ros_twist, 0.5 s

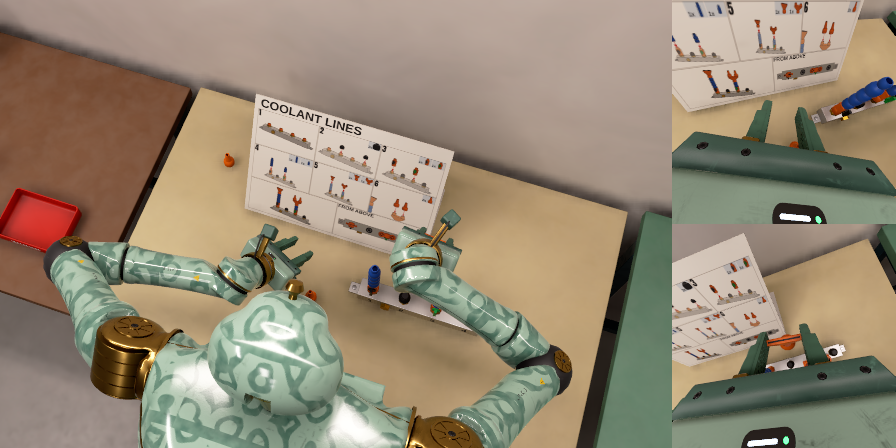R 451 -139 279, 62 -7 -79, -11 -99 0, 43. L 397 119 148, 68 -34 -65, -46 -89 -1, 34. Base. Camera -109 -152 1663, 36 13 -93, 32 -95 -1

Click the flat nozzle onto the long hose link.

right_twist: {linear: {x: -0.049, y: 0.141, z: -0.089}, angular: {x: 0.01, y: -0.01, z: 0.20}}
right_gripper: {position: 0.033}
left_twist: {linear: {x: 0.000, y: 0.000, z: 0.000}, angular: {x: 0.00, y: 0.00, z: 0.00}}
left_gripper: {position: 0.034}
cmd_vel: {linear: {x: 0.000, y: 0.000}, angular: {z: 0.000}}
